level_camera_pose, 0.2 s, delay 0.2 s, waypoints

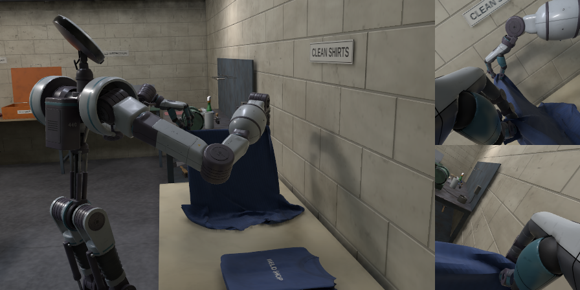R 219 363 2031, 13 90 42, 28 -44 85, 1, tips 22 48 151, 25 71 155, 6 68 154. L -161 346 1993, 38 92 0, -92 38 1, 0, tips 23 -51 152, 34 -68 155, 6 -64 153. Base. Camera 774, -1 22 98, 100 3 0
R555591758513590542528456585001t500500500i500500500m500500500 L460586748538592500408538501000t500500500i500500500m500500500 B500500500

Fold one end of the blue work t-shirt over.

R556582749512591540528458587000t504529487i504476490m501488494 L461578739540592496409540507000t502471486i495523489m500508495 B499500500
